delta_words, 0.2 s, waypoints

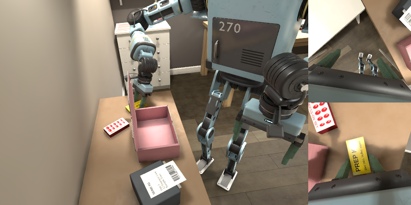R -117 563 748, -31 93 -21, -55 0 83, 54. L 248 394 314, 0 100 0, -74 0 67, 110. Base. Camera 579, -4 60 80, 100 6 0

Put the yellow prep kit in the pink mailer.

R left 1 close 8
